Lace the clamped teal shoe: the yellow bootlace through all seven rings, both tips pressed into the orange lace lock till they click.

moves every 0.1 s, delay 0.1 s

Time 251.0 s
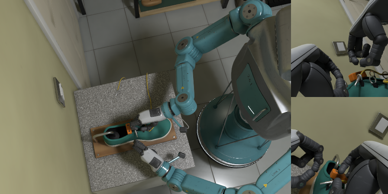C572 R488820322452582469413450500004t517533606i518560608m506544574e542817406 L486823312436537568545589495000t518460605i519449607m507455565e587800258

L500500500t501496499m500500498
Lt500499500i500501500m500501500
Lm500501502
Lm500501503
L500500500501500499500i500500499m500500503
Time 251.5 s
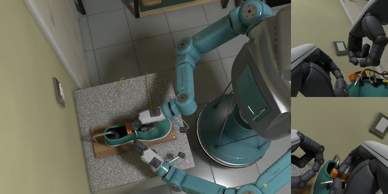C572 R488820322452582469414450500004t517533606i518560608m506544574e542817406 L486823312436536568545589495000t518461606i519449608m507456565e587800258

L500501500503500497500t500501500i500497500
L500501501507500494500t500505500i499493500m500500502
L501501501510500490500t500506501i499492500m500503505
L501502501512501488500t500504500m499500506
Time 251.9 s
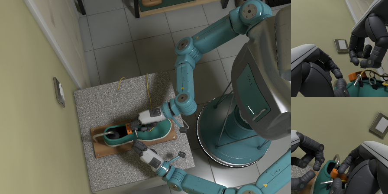C572 R488820323452582469414450500004t517533606i518560608m506544574e542817406 L486824313439536571553585503000t518464606i519443608m507457569e588800257

L501502501513501488500t500502500m499499505
L500502501514500488500
L500502501513500488500
L501502501513501488500
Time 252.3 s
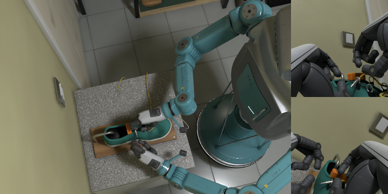C572 R488820323452582469414450500004t517533606i518560608m506544574e542817406 L487824313446531578567572517003t518466606i518439608m506456574e589801257

L501502501513501488500
L500502501513500488500
L500502501513500488500
L501503501513501488500
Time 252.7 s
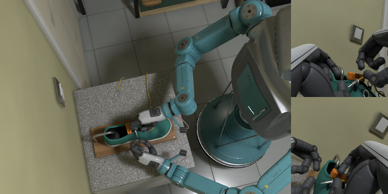C572 R488820323452582469414450500004t517533606i518560608m506544574e542817406 L487825314452525584578555529003t518466606i518439608m506456574e589801257

L501503502513501488500
L501502502513500488500
L501502502512500488500e500496498
L501503501511501489500
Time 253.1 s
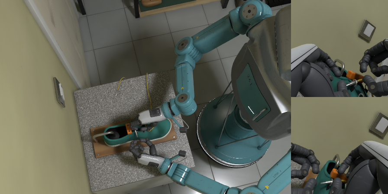C572 R488820323452582469414450500004t517533606i518560608m506544574e542817406 L488826315456517588587534537003t518466606i518439608m506456574e590801256

L500501501509501492500
L500501501506500495500
hold
hold
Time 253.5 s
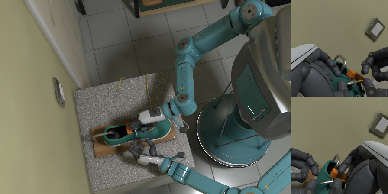C572 R488820323452582469414450500004t517533606i518560608m506544574e542817406 L488826315458512590589523539003t518466606i518439608m506456574e589800256

L500501499500500500500
hold
L500500500
L500499502
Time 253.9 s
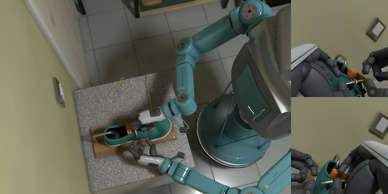C572 R488820322452582469414450500004t517533606i518560608m506544574e542817406 L488826315458512590589523539003t518466606i518439608m506456574e589800256

L499500505
L498501508
L497501509
L497501509
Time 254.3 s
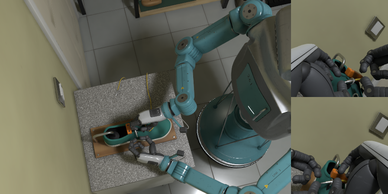C572 R488820323452582469414450500004t517533606i518560608m506544574e542817406 L487826318458512590589523539003t518466606i518439608m506456574e588801258

L498501506
L498501503500500499500
L499500501
hold
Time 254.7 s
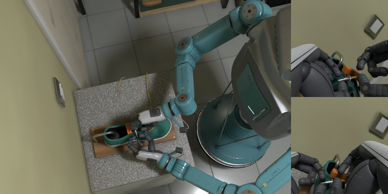C572 R488820322452582469414450500004t517533606i518560608m506544574e542817406 L486827320458512590589522539003t518466606i518439608m506456574e588802259

hold
Lt500496500i500504500
Lt500495500i500505500
Li500505500
Li501505500
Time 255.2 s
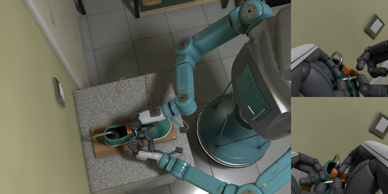C572 R488820323452582469414450500004t517533606i518560608m506544574e542817406 L486827320458512590589522539000t518462606i518443608m506456574e588802259

Li501505500
Lt500499500
Lt500497500i500501500
Lt500500499i500501499
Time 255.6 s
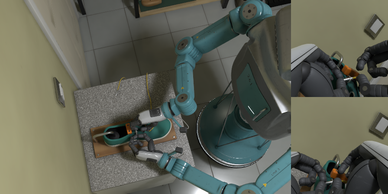C572 R488820322452582469414450500004t517533606i518560608m506544574e542817406 L486826319458512590589522539000t518461606i519447608m506456574e588802259

Lt500498498i500504497m500500499
Lt501497497i501506496m501500497
Li501505497
Lm500500497
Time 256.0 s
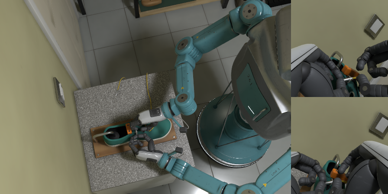C572 R488820323452582469414450500004t517533606i518560608m506544574e542817406 L486827319458512590589522539000t518462606i519447608m506456572e588802259

Lm500500497
Lt500495498m500500497
Lm500500497
L500500500499500501500
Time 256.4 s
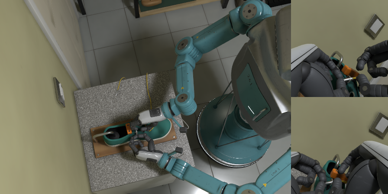C572 R488820322452582469414450500004t517533606i518560608m506544574e542817406 L486826319458512590589522539000t518462606i519447608m507456568e588802259

L500500500496498502500m500500497
L500499499492497504500
L501499498487495506500m500500497
L501498498485495509500
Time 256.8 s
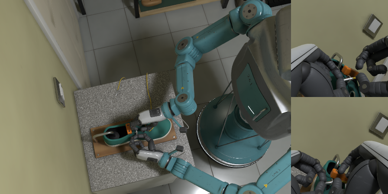C572 R488820323452582469414450500004t517533606i518560608m506544574e542817406 L486826319453519586586531540000t518461606i519447608m507456564e590804258

L501498498485496511500
L500498497486497512500
L500499497486497513500
L500499496486498514500
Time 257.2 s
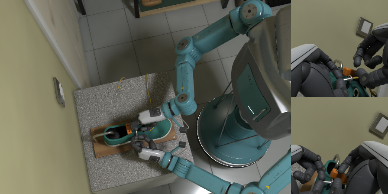C572 R488820323452582469414450500004t517533606i518560608m506544574e542817406 L486826318445528578577553535000t518461606i519447608m507456563e592808259

L501499496486500513500e496495499
L500498496486500513500e495493498
L500497496487501513500
L500498496486502513500
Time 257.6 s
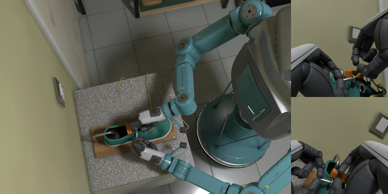C572 R488820323452582469414450500004t517533606i518560608m506544574e542817406 L486826316439532572565573522000t518461606i519447608m507456563e591806258

R500499500499500499500 L500496495486503512500
L500496495485503511500
R500500499499500499500 L500495494485504511500
R499500499499500499500 L500495494487504509500
